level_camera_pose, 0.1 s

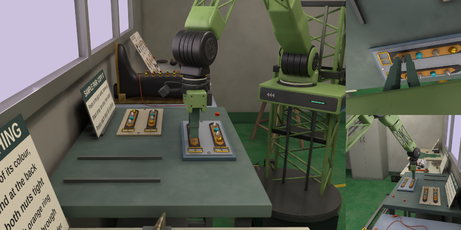R 55 350 899, 0 100 0, -9 0 100, 14. Base. Camera 1181, 0 30 95, 100 0 0
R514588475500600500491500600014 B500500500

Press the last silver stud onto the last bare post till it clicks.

R514590475500600500491500600000
